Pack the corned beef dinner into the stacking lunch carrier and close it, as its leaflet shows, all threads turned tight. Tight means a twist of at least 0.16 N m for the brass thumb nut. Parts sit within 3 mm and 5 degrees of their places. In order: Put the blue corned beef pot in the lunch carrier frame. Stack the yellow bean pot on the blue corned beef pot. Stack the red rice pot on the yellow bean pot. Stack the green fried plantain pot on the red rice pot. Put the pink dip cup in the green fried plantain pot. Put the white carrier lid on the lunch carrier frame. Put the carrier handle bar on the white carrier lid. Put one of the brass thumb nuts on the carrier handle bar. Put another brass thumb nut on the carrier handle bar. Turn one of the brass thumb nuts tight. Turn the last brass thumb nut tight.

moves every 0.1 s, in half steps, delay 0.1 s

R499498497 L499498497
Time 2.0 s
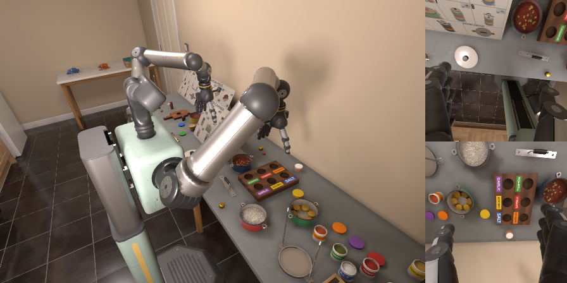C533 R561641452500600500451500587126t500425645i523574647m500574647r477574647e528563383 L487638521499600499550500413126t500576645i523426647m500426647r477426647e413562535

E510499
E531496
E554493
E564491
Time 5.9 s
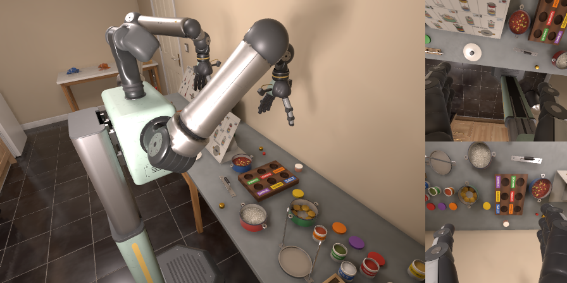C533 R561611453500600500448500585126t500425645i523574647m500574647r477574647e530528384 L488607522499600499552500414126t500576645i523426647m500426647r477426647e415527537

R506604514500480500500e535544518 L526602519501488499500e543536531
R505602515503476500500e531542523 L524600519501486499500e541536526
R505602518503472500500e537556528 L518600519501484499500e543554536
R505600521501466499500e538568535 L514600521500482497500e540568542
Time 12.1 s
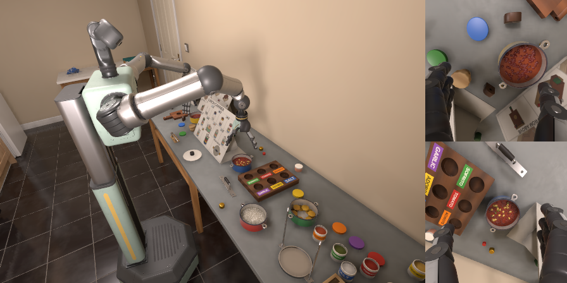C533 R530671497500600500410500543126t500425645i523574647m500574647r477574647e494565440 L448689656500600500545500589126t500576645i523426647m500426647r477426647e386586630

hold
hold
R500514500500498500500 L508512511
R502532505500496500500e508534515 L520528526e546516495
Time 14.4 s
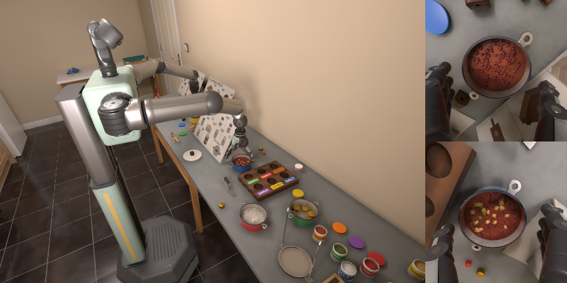C533 R530704511500600499410500543126t500425645i523574647m500574647r477574647e494594457 L458704669500600500545500589126t500576645i523426647m500426647r477426647e408596625

hold
R503506499500498500500
R512518502500494500500
R512530502e485540524
R507534499e486544518
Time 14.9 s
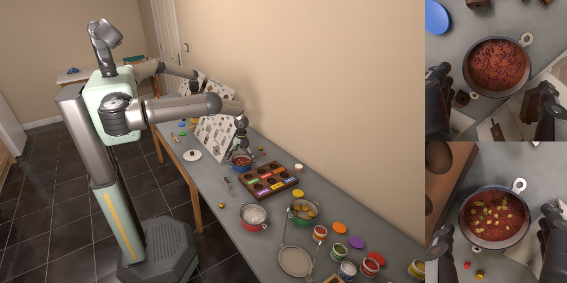C533 R532706512500600499409500541126t500425645i523574647m500574647r477574647e493596460 L458704669500600500545500589126t500576645i523426647m500426647r477426647e408596625

R499528497
R497510496
hold
hold
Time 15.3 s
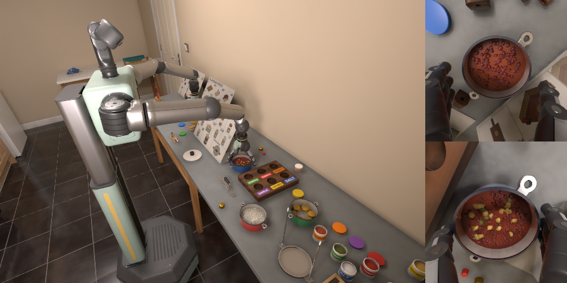C533 R533711512500600499409500541126t500425645i523574647m500574647r477574647e492602461 L458704669500600500545500589126t500576645i523426647m500426647r477426647e407596626

hold
Rt500503500i500497500m500497500r500497500
Rt500505500i500495500m500495500r500495500
hold
Rt500504500i500496500m500496500r500496500
Rt500503500i500496500m500496500r500496500
Rt500503500i500496500m500501500r500496500
Rt500498500i500496500m500501500r500496500
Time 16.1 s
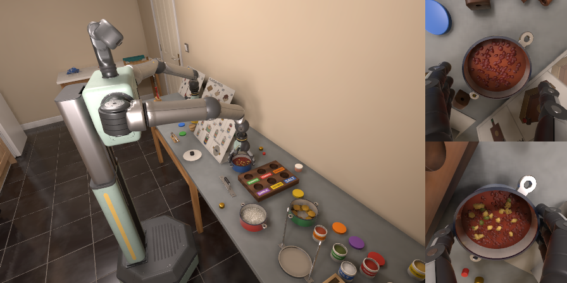C533 R533711512500600499409500541122t500429645i523563647m500569647r477564647e492602461 L458704669500600500545500589126t500576645i523426647m500426647r477426647e407596626

Ri500496499r500496499
Rt500499500i500501500r500501500
Rt500515503i500495502m500492502r500495502
Rt500530504i500487503m500485504r500487503
Rt500541502i500480503m500479504r500480503
Ri500480502r500480502
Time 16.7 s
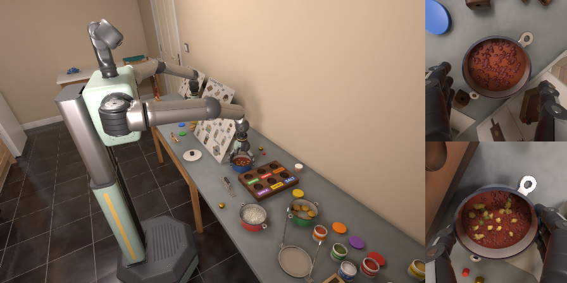C533 R533711512500600499409500541115t500435646i523563647m500567647r477563647e492602461 L458704669500600500545500589126t500576645i523426647m500426647r477426647e407596626

Rt500538501i500480502m500478503r500479502
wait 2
R496486498 L499490497
R496472498 L500482496
R501448498 L502478496
R499428493 L500478496
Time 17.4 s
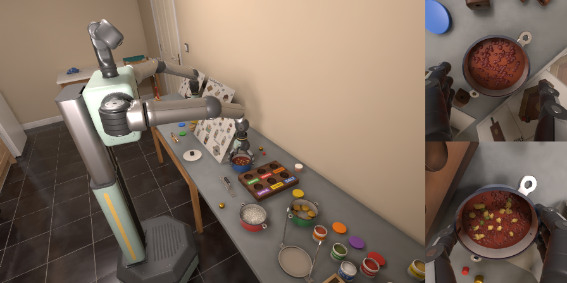C533 R533709512500600499409500541115t500435646i523563647m500567647r477563647e492600460 L458702669500600500545500589126t500576645i523426647m500426647r477426647e407595626

R502412479500504500500
R503404465502510501500
R497402455500522500500
R489404456500534500500 L499496497
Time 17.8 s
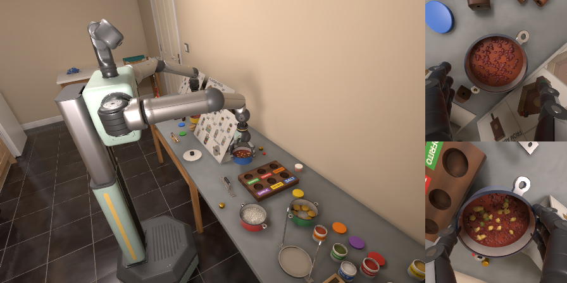C533 R533689507500600500411500546114t500435646i523560648m500566647r477563647e496585448 L459700669500600500545500589126t500576645i523426647m500426647r477426647e407594626

R479414466500542500500e505454453
R476422478500546500500e499452472
R471432487499548502500e495454484
R471438491499548502500e493456487
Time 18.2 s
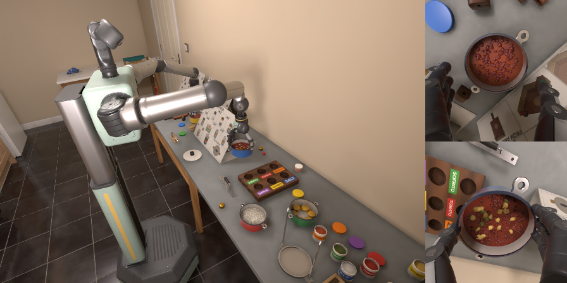C533 R529672501501600500431501572114t500435646i523560648m500566647r477563647e497574438 L459700669500600500545500589126t500576645i523426647m500426647r477426647e407594626

R470444493500548500500e491456491
R469446495500548500500e489456494
R468448497500548500500i500484501r500477502e488456498
R470448497500548500500e486454501
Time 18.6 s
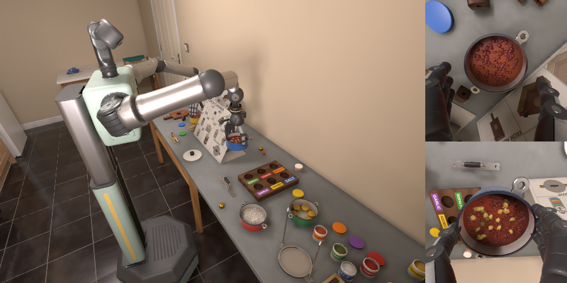C533 R522660501501600500462501592114t500435646i523560648m500566647r477563647e494564435 L459700669500600500545500589126t500576645i523426647m500426647r477426647e407594626

R469448499501548503500e484456500
R469448499500548500500e484458500
R469450499500546500500e487468500
R468448501500548500500e486466501
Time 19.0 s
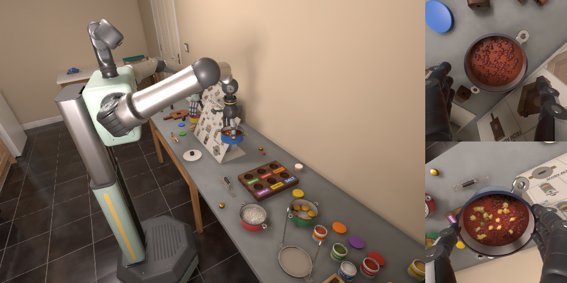C533 R516650501501600499497501600114t500435646i523560648m500566647r477563647e491555434 L459700669500600500545500589126t500576645i523426647m500426647r477426647e407594626

R469450499500548500500e483464502
R470454500500544500500e480462503
R475462500500536500500e481466506
R482472500500526500500e488480505
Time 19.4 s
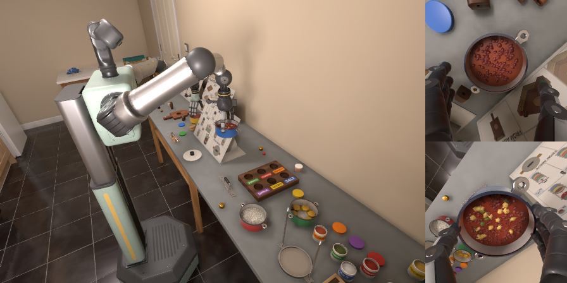C533 R510641502500600500529500596114t500435646i523560648m500566647r477563647e488548433 L459700669500600500545500589126t500576645i523426647m500426647r477426647e407594626

R490484497e495494504
Re500500504
R499496497502500501500
hold
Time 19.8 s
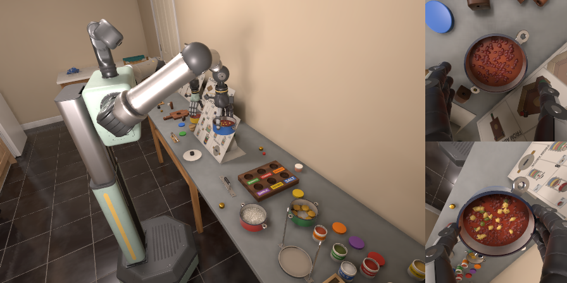C533 R508638502500600500539500592114t500435646i523560648m500566647r477563647e486545433 L459700669500600500545500589126t500576645i523426647m500426647r477426647e407594626

R496496498500500500500 L495500497
L488510501
L483524502500502500500
L483538502
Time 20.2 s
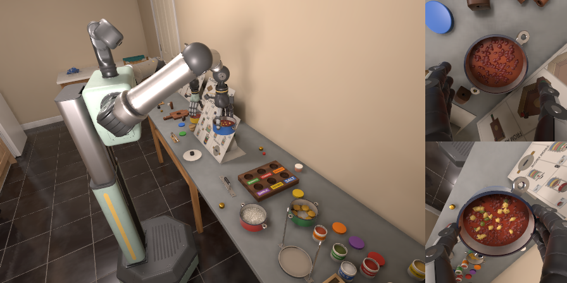C533 R508638502500600500540500592114t500435646i523560648m500566647r477563647e487545433 L458702670500600500545500589126t500576645i523426647m500426647r477426647e407595626

L488546501
L492542498
L497530496
L499514497
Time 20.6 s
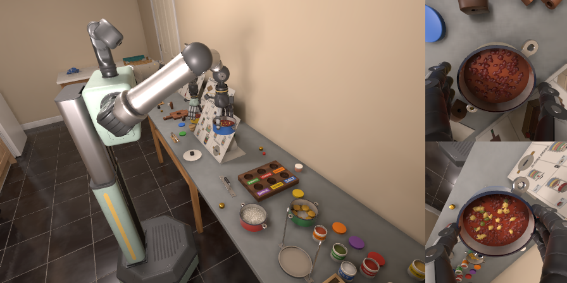C533 R508638502500600500540500592114t500435646i523560648m500566647r477563647e487545433 L456711671499600500546500589126t500576645i523426647m500426647r477426647e410601624

L497502496
hold
R497496496
Lt500498500i500502500m500502500r500502500
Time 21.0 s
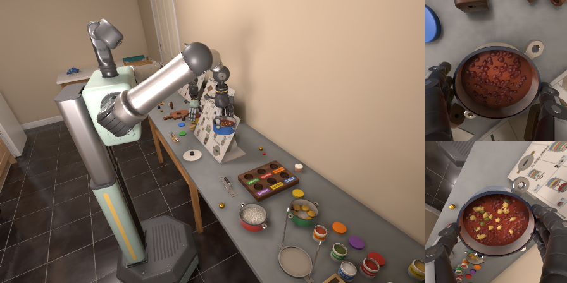C533 R508638502500600500540500592114t500435646i523560648m500566647r477563647e487545433 L456713670499600500546500589126t500576645i523426647m500426647r477426647e410601624

Lt500495500i500505500m500505500r500505500
Lt500495500i500505500m500505500r500505500
Lt500496500i500504500m500504500r500504500
Lt500496500i500504500m500504500r500504500
Lt500500499i500504500m500504500r500504500
Lt500502500i500504500m500504500r500504500
Li500504500m500499500r500504500
Li500504499r500504499
Li500504499r500504499
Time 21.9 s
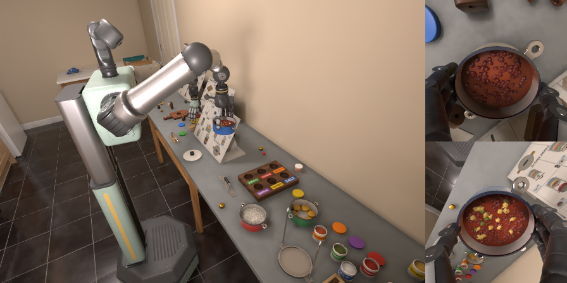C533 R508638502500600500540500592114t500435646i523560648m500566647r477563647e487546433 L456713670499600500546500589123t500573645i523439646m500432647r477438646e410601624

Lt500498500i500499500m500501500r500499500
Lt500483504i500506502m500508502r500506502
Lt500469505i500514503m500516503r500514503
Lt500459503i500521502m500521503r500523502
Li500521502m500521503
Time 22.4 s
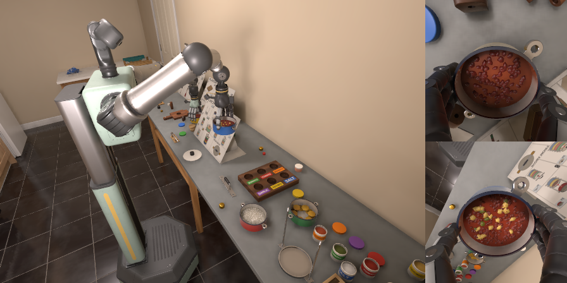C533 R508638502500600500540500592114t500435646i523560648m500566647r477563647e487546433 L456713671499600500546500589116t500567646i523439647m500434647r477438647e410601624

Lt500462501i500522501m500523502r500524501
Li500523501
Ri500485501m500478503 Lm500523503r500524502
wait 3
L499496497
hold
hold
L499484497
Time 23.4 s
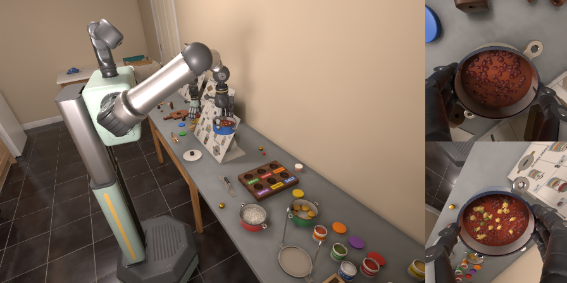C533 R508638502500600500540500592114t500435646i523560647m500566647r477563647e487546433 L456713670499600500546501589115t500567645i523440647m500435647r477439647e410602624

L499468497
L497448496
L497428494
L492412482
